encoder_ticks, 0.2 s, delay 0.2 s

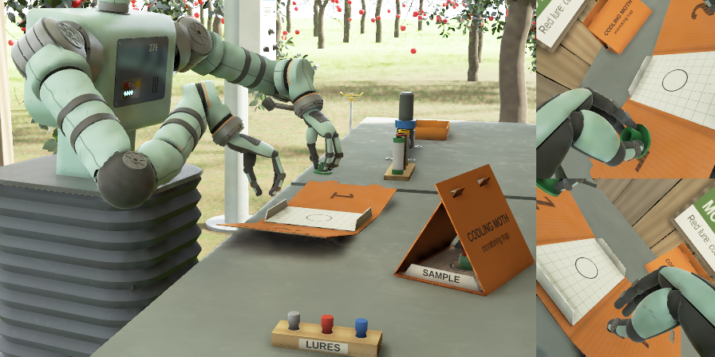R joints 50 31 -60 134 59 -128 117, 382 -27 72, 13 3 -99, 97 21 13, 14, tips 12 26 105, 18 53 106, 3 53 106. L joints 40 64 -39 134 72 -89 75, 418 180 85, 0 0 -100, -93 38 0, 14, tips 13 -26 104, 18 -52 105, 3 -54 105. Torso joints 256. Base. Camera 988 -1391 409, -39 90 -21, 91 40 0
2617,2403,1366,3572,2716,590,3379,14,12,26,105,18,53,106,3,53,106,2507,2777,1603,3578,2863,1036,2898,14,13,-26,104,18,-52,105,3,-54,105,256,0,0,2048

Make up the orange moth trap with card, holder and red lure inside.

2579,2674,1501,3618,2819,904,3064,14,12,26,105,18,53,106,3,53,106,2646,2571,1492,3467,2836,906,3010,0,13,-33,103,17,-47,104,4,-51,104,256,0,0,2048
